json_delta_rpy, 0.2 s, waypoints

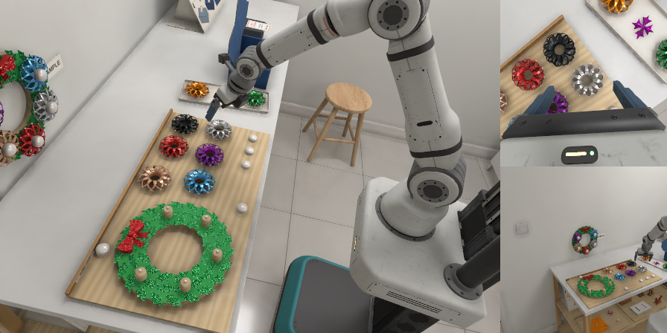R 655 -150 920, 34 -15 -93, -42 -91 0, 106. Camera 398 684 1591, 11 -69 -72, -94 -30 14

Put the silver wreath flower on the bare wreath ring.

{"arm": {"position": {"x": 15.7, "y": -16.0, "z": -35.0}, "rotation": {"roll": 0.1, "pitch": 0.7, "yaw": 0.0}}}
